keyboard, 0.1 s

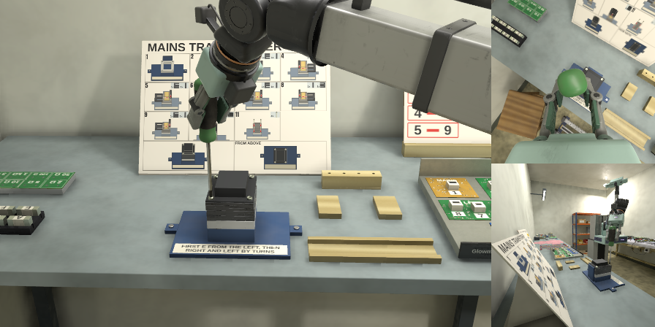R -62 268 777, -33 78 53, 84 -1 54, 32. Base. Camera 505, -1 41 91, 100 2 0

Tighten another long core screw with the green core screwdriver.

> d2 r7 w3 q2 x6
